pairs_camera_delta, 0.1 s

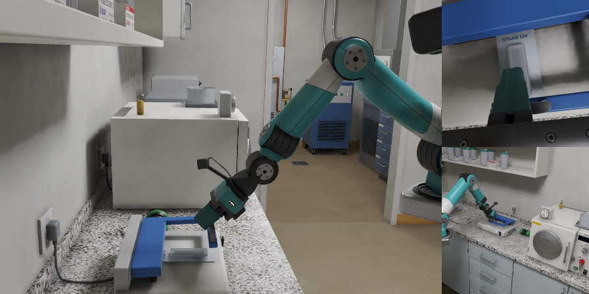R -42 174 1046, -73 68 9, -8 -21 97, 0. Camera 547, 2 -98 -22

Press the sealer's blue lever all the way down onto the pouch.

position x=+0 y=+4 z=+1 rotation rx=-0.1 ry=-0.1 rz=+0.3 grip=+1
